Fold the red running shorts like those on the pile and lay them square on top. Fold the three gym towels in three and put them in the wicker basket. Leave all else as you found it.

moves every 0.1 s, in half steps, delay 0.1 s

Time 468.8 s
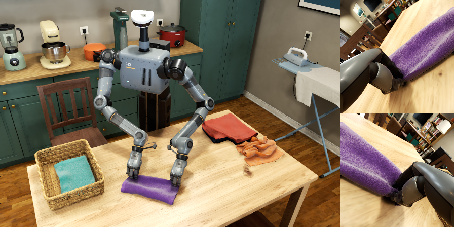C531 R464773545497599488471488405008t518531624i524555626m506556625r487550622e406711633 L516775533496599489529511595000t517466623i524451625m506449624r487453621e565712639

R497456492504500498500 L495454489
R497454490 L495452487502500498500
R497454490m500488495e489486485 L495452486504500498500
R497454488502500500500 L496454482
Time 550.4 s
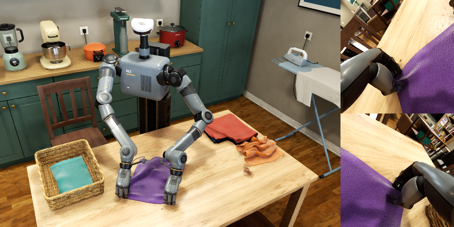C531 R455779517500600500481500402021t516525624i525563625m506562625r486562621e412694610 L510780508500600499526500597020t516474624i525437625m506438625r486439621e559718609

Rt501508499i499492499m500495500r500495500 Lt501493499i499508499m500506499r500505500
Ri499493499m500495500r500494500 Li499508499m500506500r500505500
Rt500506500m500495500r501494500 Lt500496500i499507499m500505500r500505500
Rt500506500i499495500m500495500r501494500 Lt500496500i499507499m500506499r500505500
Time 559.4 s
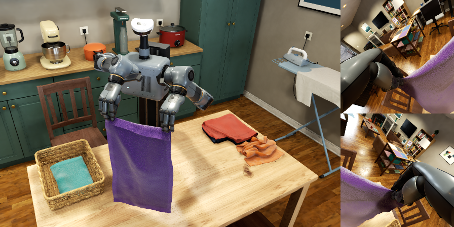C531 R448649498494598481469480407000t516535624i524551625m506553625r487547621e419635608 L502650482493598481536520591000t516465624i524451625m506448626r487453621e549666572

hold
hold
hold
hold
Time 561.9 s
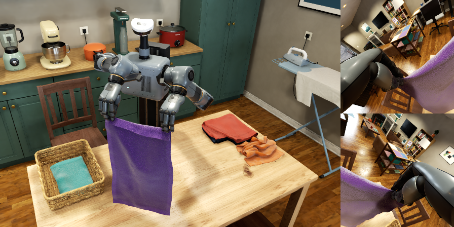C531 R448649498494598481469480407000t516535624i524551625m506553625r487547621e419635608 L502650482493598481536521591000t516465624i524451625m506448626r487453621e549666572

Le521480512
Le530468519
Le528464519
R500498502 Le528458521
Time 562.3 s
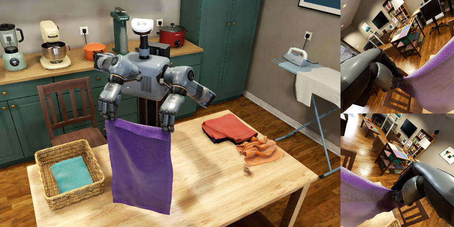C531 R448649498494598481469480407000t516535624i524551625m506553625r487547621e419635608 L502650482493598481536520591000t516465624i524451625m506448626r487453621e552662574

Le524458520
R498504502 L500504502e520470518
R500514504 L500514504
R501526506 L501524506
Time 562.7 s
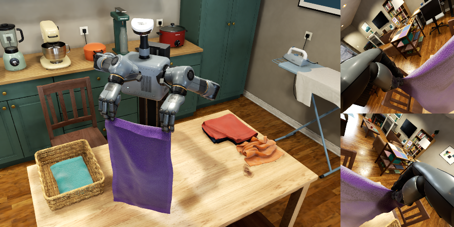C531 R448649498494598481469480407000t516535624i524551625m506553625r487547621e418635608 L502651482493598481536520591000t516465624i524451625m506448626r487453621e557654577

R503538510 L503536510
R504542516 L506542517
R508544525502500500500 L508544525500502500500
R511540535 L511540537502502500500
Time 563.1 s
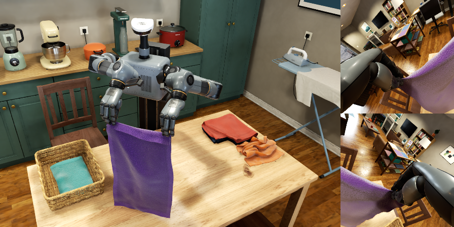C531 R449656500494598481469480407000t516535624i524551625m506553625r487547621e410637607 L502658484493598481536520591000t516465624i524451625m506448626r487453621e562656581

R514536547504500498500 L513536549
R517534554e457502508 L515532556504500498500
R517532556504500498500e465500507 L515532556
R517534554506500499500e469502507 L515532554504500498500
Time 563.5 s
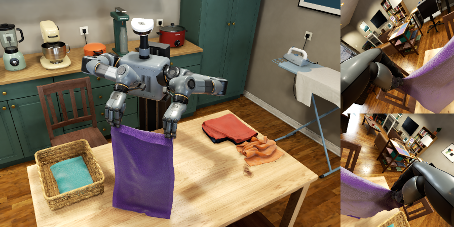C531 R452665510495598482469481407000t516535624i524551625m506553625r487547621e400638608 L505666493493598482537519591000t516465624i524451625m506448626r487453621e571655590

R515536550506500499500e473504506 L515536550506500499500
R516540548504500498500 L516540548506500499500
R514542545504500498500 L514542545504500498500
R514542545506500499500 L512542545504500498500
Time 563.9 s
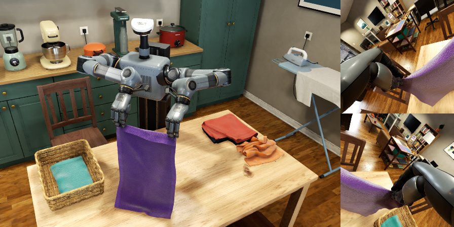C531 R455671520495599485469484406000t516535624i524551625m506553625r487547621e394639610 L508673503494599485537516592000t516465624i524451625m506448626r487453621e577646603

R512542545506500499500 L514542545504500498500
R514544543504500498500 L514542545504500498500e493446552
R514546543504500498500 L514544545504500498500e492458543
R514544543504500498500 L512544543504500498500
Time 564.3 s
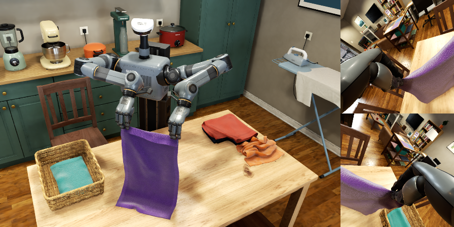C531 R458682531497599488469488406001t516535624i524551625m506553625r487547621e390643610 L512683514496599488537513592000t516465624i524451625m506448626r487453621e577633615

R514544543504500498500e490510501 L512544543504500498500
R514546541504500498500e494512499 L512546543504500498500
R512546541504500500500e494514499 L512546541504500500500
R512548541504500500500e496518498 L514546541504500500500
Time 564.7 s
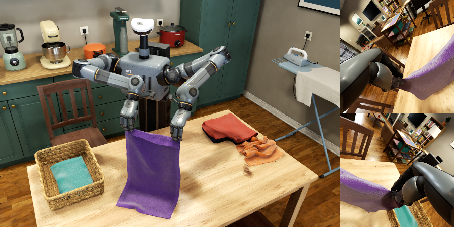C531 R461691540498600490469490406001t516535624i524551625m506553625r487547621e388646610 L515693524497599490537510592000t516465624i524451625m506448626r487453621e575625623

R514546541504500498500e498514498 L514546541504500498500
R514548541504500498500 L512548541504502498500
R512548541504500498500 L510548541504502498500
R512548539504500498500 L513548537502500498500e481476510
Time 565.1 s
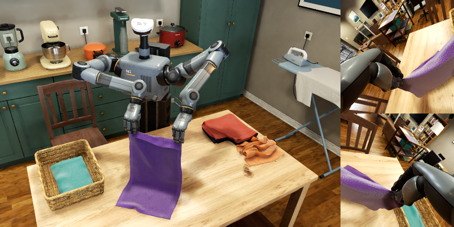C531 R464702549498600493468493405001t516535624i524551625m506553625r487547621e387649610 L518703533497600493537507592000t516465624i524451625m506448626r487453621e573621628

R512550539504500500500 L513548537502498498500e466462503
R510550539504500500500 L510552541504500498500e474474498
R512548539 L510552541e496496496
R513550537504500498500 L510550539504500500500e512512497
